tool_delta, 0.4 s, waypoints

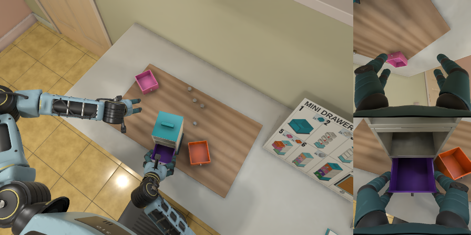R -65 917 176, 18 73 66, 96 0 -27, 79, tips 18 -46 131, 19 48 131, -19 48 131, -19 -47 132. L -217 855 385, -6 87 49, -99 0 -11, 97, tips 19 57 131, 19 -57 131, -19 -57 131, -19 57 131. Base. Camera 1855, 0 93 36, 100 0 0

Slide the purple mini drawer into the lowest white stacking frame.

R518501516500500500486t500516500i500476499m500475499r500523499 L500500500500500500501t500500500i500499500m500500500r500500499 B500500500
